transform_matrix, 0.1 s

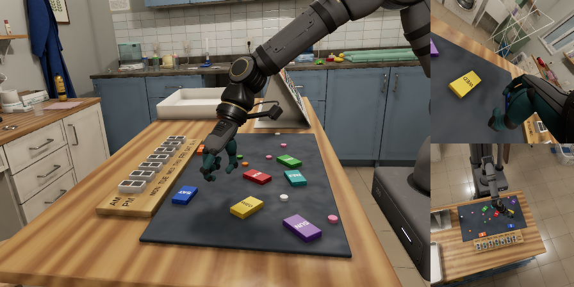R 515 68 51, 1 0 -100, 58 81 0, 19, tips 14 17 91, 14 62 91, 5 37 62. Base. Camera 418 627 332, 17 -92 -34, -99 -16 -6
matrix: -0.811 0.585 0.009 0.515 0.585 0.811 -0.004 0.068 -0.009 0.002 -1.000 0.051; gripper: 0.019; thumb: 0.014 0.017 0.091; index: 0.014 0.062 0.091; middle: 0.005 0.037 0.062
base: 0.000 0.000 0.000

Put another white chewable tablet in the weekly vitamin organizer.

matrix: -0.965 0.263 -0.003 0.439 0.263 0.965 -0.001 0.071 0.003 -0.001 -1.000 0.051; middle: 0.005 0.037 0.063
